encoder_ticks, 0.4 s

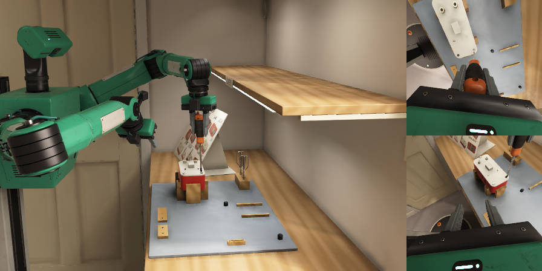R joints 106 64 -92 138 -76 43 1, 420 -97 252, 20 74 -64, 96 -27 -1, 46. L joints 116 18 -101 87 -67 89 -46, 590 19 267, 3 1 -100, 92 -40 2, 32. Torso joints 609. Base. Camera 594 -1499 577, 0 98 -21, 100 -1 -1
3257,2773,1005,3622,1182,2539,2059,46,3372,2249,898,3043,1289,3056,1522,32,609,0,0,2048

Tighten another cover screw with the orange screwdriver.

3257,2773,1005,3621,1182,2539,2058,46,3370,2252,898,3045,1287,3054,1521,23,608,0,0,2048
